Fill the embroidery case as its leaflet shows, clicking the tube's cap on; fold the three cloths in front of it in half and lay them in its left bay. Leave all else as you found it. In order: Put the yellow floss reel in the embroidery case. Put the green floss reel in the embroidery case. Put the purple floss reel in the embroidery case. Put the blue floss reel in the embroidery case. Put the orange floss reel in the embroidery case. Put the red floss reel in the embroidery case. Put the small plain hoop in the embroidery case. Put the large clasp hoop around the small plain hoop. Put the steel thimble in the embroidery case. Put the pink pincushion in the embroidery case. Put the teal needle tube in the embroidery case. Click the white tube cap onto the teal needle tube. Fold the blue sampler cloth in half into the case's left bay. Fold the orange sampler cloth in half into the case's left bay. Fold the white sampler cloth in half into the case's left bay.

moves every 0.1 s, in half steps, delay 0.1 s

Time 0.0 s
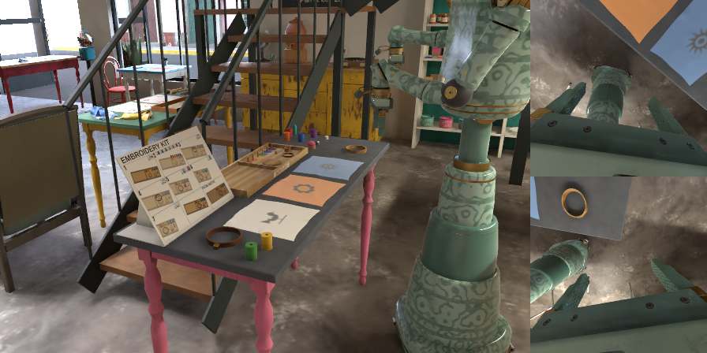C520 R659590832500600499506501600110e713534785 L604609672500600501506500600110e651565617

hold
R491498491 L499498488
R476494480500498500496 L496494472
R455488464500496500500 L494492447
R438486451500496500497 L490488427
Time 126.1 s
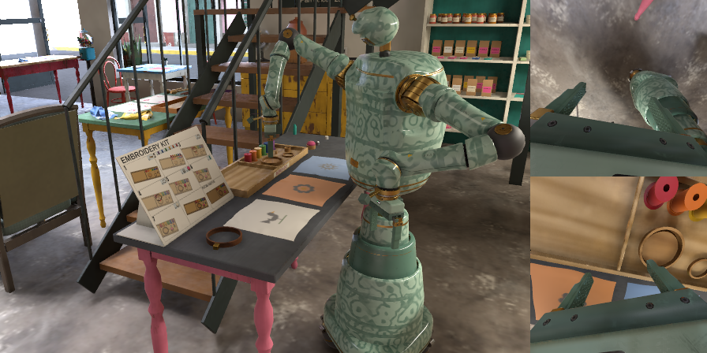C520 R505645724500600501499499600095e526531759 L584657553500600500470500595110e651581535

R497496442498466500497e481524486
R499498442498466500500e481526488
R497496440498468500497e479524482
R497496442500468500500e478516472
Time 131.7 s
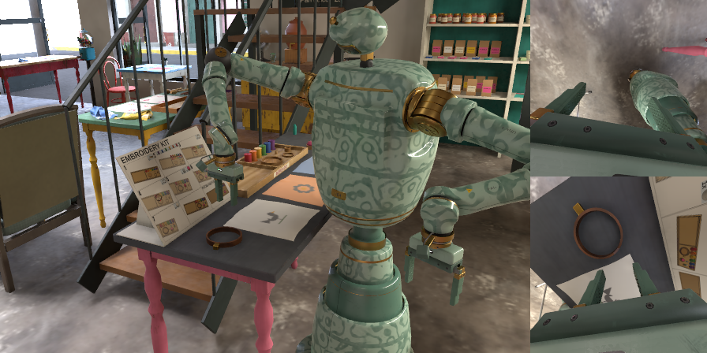C520 R468644587500600500420500561049e461540639 L597657484499600500436500577110e666581493

B526513555
B523511549
B519509539
B513506527
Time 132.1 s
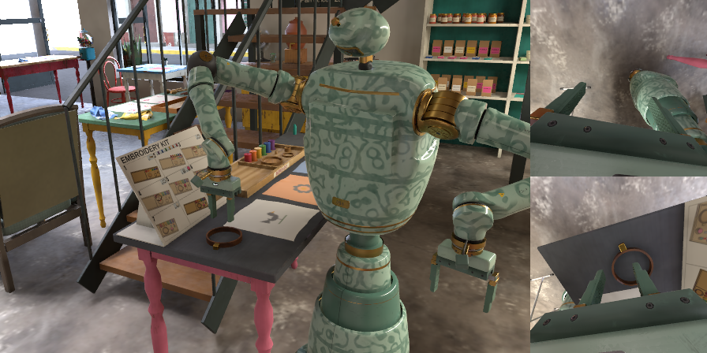C520 R467644558500600501412500547049e452540608 L611658476499600500425499566110e678581497

B506503513
hold
hold
hold
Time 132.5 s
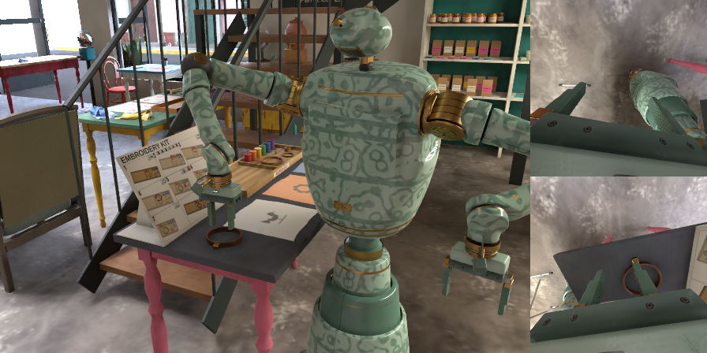C520 R468644549500600501410500543049e451540598 L616658475499600500422499562110e681581498

hold
R496506506500498500497
R491512515500494500500
R486522523500490500497
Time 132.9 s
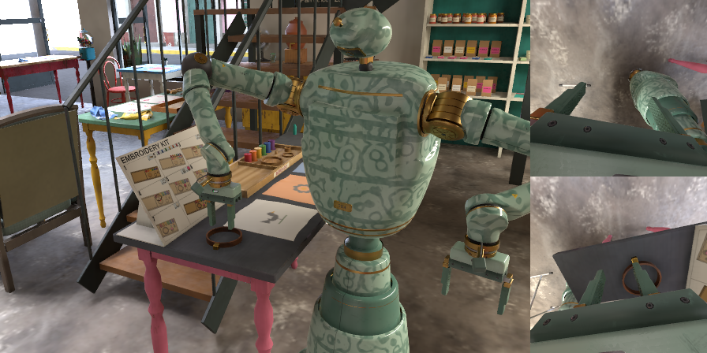C520 R468644549500600501409500542046e451540599 L616658475499600500422499562110e681581498

R482526527500488500500
R480528526500486500497
R482530527500486500500
R484534525498490502497
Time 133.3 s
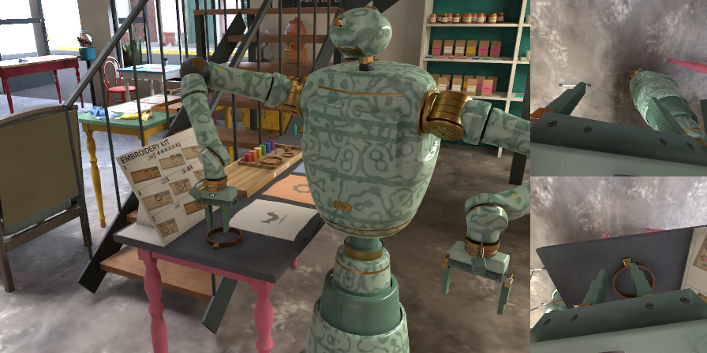C520 R464649554501600501406500535040e449544603 L616658475499600500422499562110e681581498

R488536519498494502500
R495530510500496500497
R500524504
R500514500
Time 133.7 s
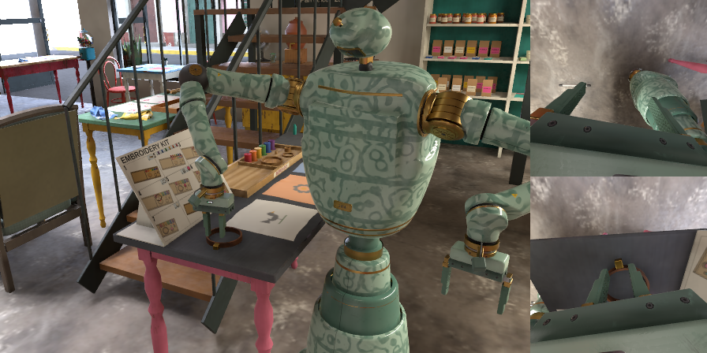C520 R462657558500600500404500529034e447548604 L616657475499600500422500562110e681581498

R500508500
hold
hold
hold
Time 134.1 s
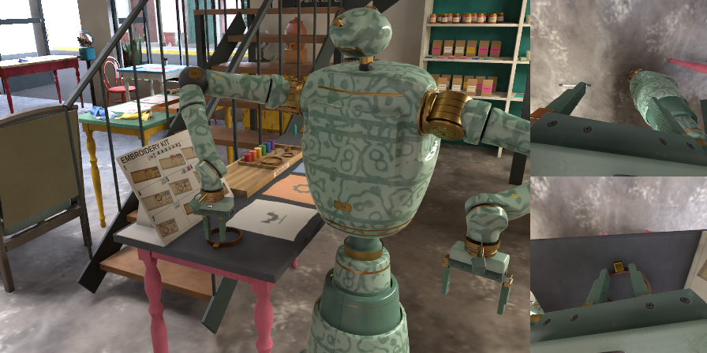C520 R462659558500600500404500529034e447550603 L616657475499600500422500562110e681581498

R500504500
R500510500
R500518500
R500522498
R500524498e502508480
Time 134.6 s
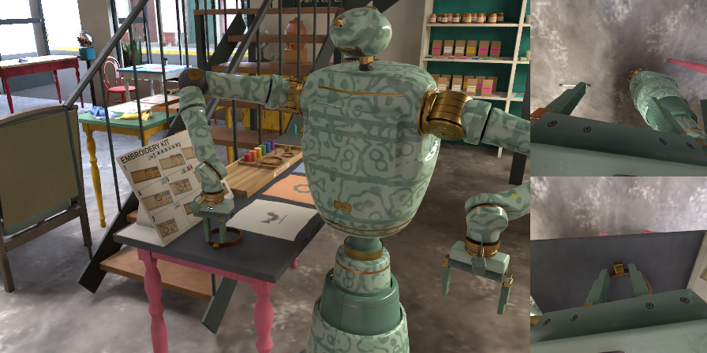C520 R462661558500600500404500529034e447551602 L616657475499600500422500562110e681581498

R500522498e506496470
R500518500e509492467
R500512500e506496478
R502508500e503498488
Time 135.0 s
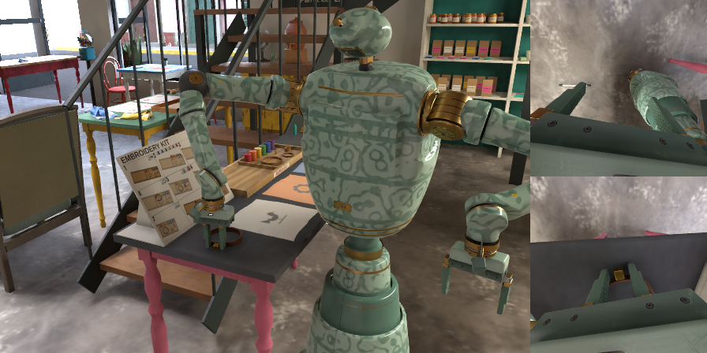C520 R461666558500600500404500529034e448552597 L616657475499600500422499562110e681581498

Re503498492
R500500500
hold
hold
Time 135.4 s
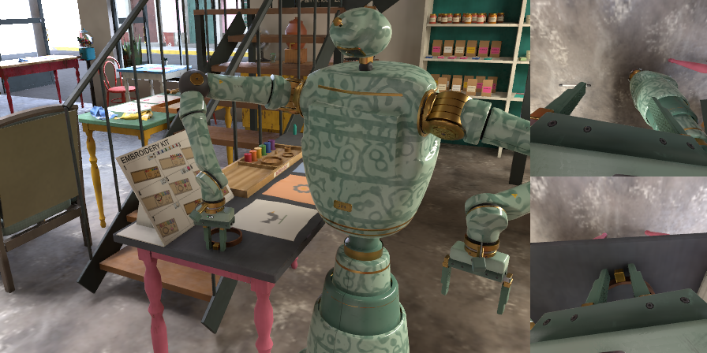C520 R462667558500600500404500529034e449552595 L616658475499600500422499562110e681581498

R500500500500500500493
hold
R500498500500500500493
hold
